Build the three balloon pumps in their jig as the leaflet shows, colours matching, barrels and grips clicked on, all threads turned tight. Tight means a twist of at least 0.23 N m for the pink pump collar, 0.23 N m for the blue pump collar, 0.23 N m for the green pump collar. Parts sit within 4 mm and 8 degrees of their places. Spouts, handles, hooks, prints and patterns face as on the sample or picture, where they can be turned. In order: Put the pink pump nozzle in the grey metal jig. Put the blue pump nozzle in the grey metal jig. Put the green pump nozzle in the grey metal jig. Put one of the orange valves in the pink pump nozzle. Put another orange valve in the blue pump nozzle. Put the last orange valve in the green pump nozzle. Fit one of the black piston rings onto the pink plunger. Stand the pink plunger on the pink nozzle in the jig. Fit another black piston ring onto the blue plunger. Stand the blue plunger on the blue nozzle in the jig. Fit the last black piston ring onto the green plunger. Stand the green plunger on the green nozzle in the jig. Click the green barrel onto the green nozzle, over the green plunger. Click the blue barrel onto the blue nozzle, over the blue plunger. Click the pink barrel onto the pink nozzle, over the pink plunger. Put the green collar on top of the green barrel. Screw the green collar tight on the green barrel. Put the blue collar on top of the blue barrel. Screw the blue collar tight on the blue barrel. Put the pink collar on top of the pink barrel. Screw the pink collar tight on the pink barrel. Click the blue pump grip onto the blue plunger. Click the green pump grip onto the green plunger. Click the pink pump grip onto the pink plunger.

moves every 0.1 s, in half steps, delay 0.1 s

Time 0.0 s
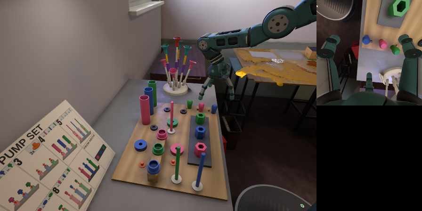C534 R568606431500600500415500553148t500416653i573542653m427542653e600524401

hold
R493502492502494499500t500506500i495497500m505497500
R481508479504484499500t500512500i490494500m510494500
R471512467506476500500i490494500m510494500
R465512461508470499500t500509500i491495500m509495500
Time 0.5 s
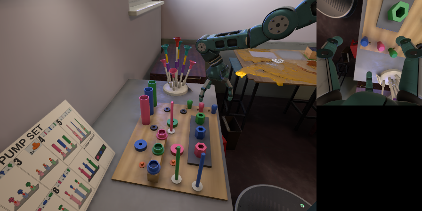C534 R566607428500600502411499546135t500424653i565538653m434538653e599524399

R463512455510466499500t500506500i491495500m509495500
R461510456511466501500t500505500i491495500m509495500
R460508458509466501500t500505500i491495500m509495500
R460504460509466501500t500507500i491495500m509495500
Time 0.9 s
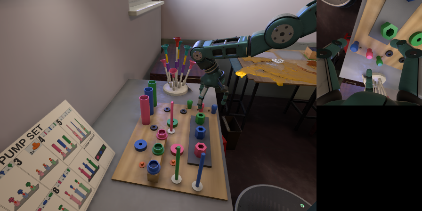C534 R556610417498600510402497519111t500433653i554531653m446531653e595528387

R458500461509464503500t500508500i491495500m510495500
R460500460509464503500t500508500i490494500m510494500
R460498460509466503500t500508500i490494500m510494500
R458494461509466503500t500508500i490494500m510494500
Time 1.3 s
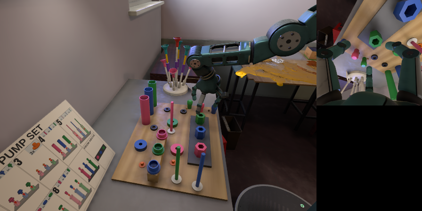C534 R547610409493599516401494492087t500443653i543525653m457525653e593531377

R459492463509466503500t500508500i490494500m510494500
R458488465509466503500t500508500i495497500m505497500
R456484466508464504500t500511500i495497500m505497500
R456480466508464504500t500512500i496498500
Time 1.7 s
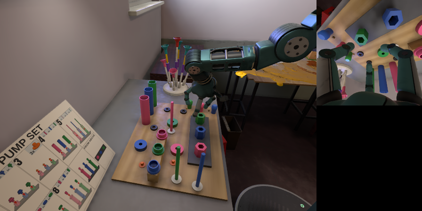C534 R538607401486597519406493466068t500453653i535520653m466520653e592532369

R458478465510466505500t500501499i497498499m503498499
R456474466510466505500t500510497i485491495m515491495
R456470466509466503500t500504500i499500500m501499500
R454464468509466503500t500508499i493496498m507496498
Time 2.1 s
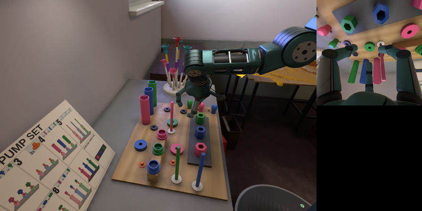C534 R530602394478595521417493445049t500461651i526515651m474515651e592533364

R455460470510466505500t500500501i507504502m493504502
R456456472510464505500
R458450473511464503500
R459444475511466503500
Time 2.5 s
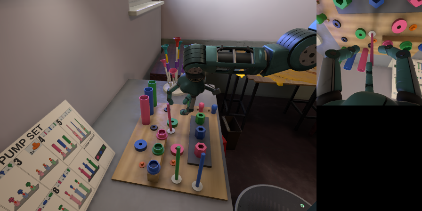C534 R520593387470593521435496424054t500464652i530517652m470517652e592533359

R460438479511466503500
R465432482513468502500
R471428482513468500500
R479424481515466500500
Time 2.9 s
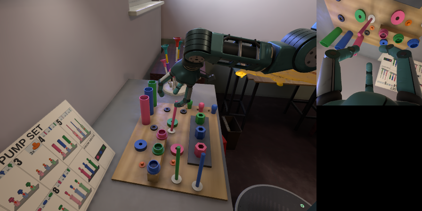C534 R512579382463591521456503410056t500464652i531518652m469518652e591533355

R497428478511466496500
R516440470508468493500
R535462458505472490500
R554490445500474485500
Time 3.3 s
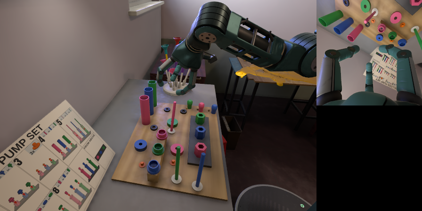C534 R514564375462591518482512402056t500464652i531518652m469518652e594536351

R566514437495476483500
R571528433491480484500
R571536433489484485500
R572540437491486484500
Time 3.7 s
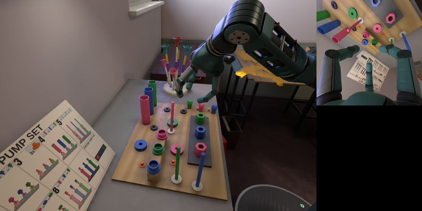C534 R527568363470595509497509400056t500464652i532518652m469518652e602543349

R569538445491488484500
R559532454491490486500
R547526464493492490500
R536520474495494491500
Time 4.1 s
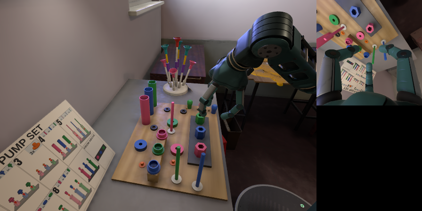C534 R542576351479598501506503400056t500464652i532518652m469518652e611549346

R522512485
R508504493499498496500
hold
hold
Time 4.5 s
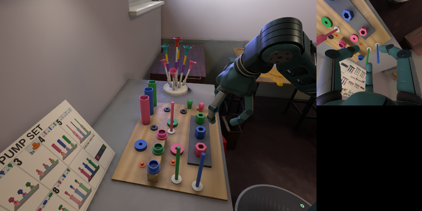C534 R546578348483599499509501400056t500464652i532518652m469518652e615551345

hold
hold
hold
hold
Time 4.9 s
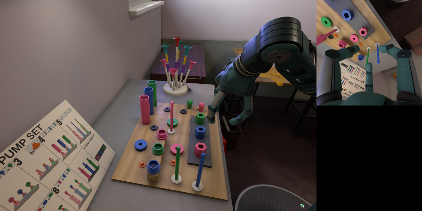C534 R546578348483599499509500400056t500464652i532518652m469518652e614551345

B507500500
B519500500
R497502503 B533500500
B545500500
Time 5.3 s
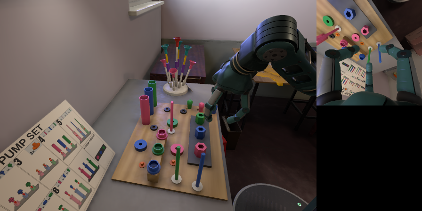C534 R543577350482598499509501400056t500464652i532518652m469518652e611551347

B554500500
B559500500
B559500500
B557500500
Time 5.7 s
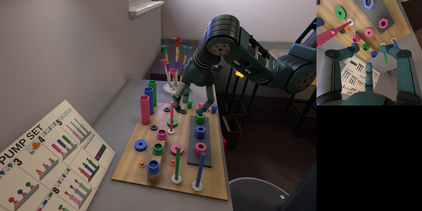C534 R521578364483599499509500400056t500464652i532518652m469518652e593551359

B549500500
B539500500
B526500500
R507496496501500502500 B513500500
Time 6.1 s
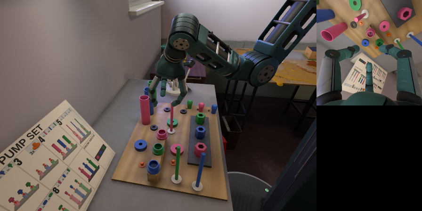C534 R504578375484599499509500400056t500464652i532518652m469518652e574551370

hold
R509496495
hold
hold
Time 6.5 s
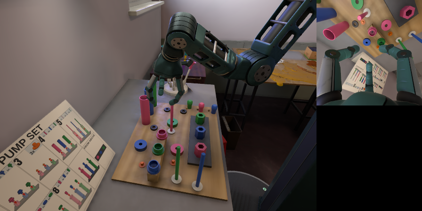C534 R503577375482598499509501400056t500464652i532518652m469518652e572551372

hold
hold
hold
hold
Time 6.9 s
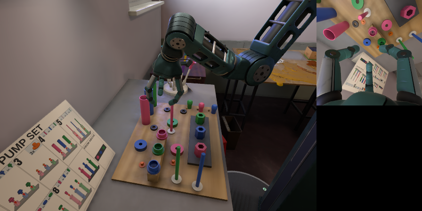C534 R503578375483598499509500400056t500464652i532518652m469518652e572551372

R503512497
R503532497
R501556497500500494500
R499574498500500487500
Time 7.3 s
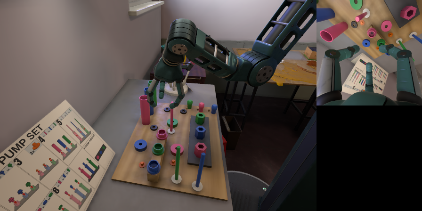C534 R503582375483599499509501400056t500464652i532518652m469518652e573551372

R499580498500500481500
R497576499501500477500
R497566499501500483500
R500554500500500494500
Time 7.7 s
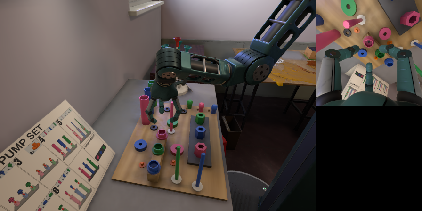C534 R503601374499600500509500400056t500464652i532518652m469518652e570549372

R500540500499500498500
R503526501
R500512500
R500506500
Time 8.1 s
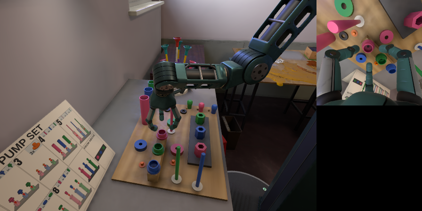C534 R504607374500600500509500400056t500464652i532518652m469518652e569549372

hold
hold
hold
R498490501
R496482501
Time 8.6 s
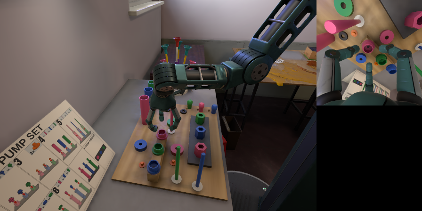C534 R503607374500600500509500400056t500464652i532518652m469518652e569549372

R496492501
R498508501
R498510501
hold
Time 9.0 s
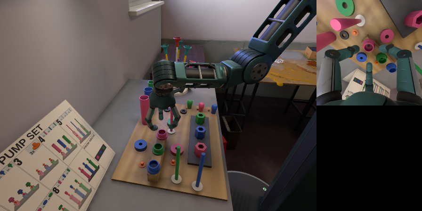C534 R503606375500600500509500400056t500464652i532518652m469518652e569549372

hold
hold
R499508503
R499516503
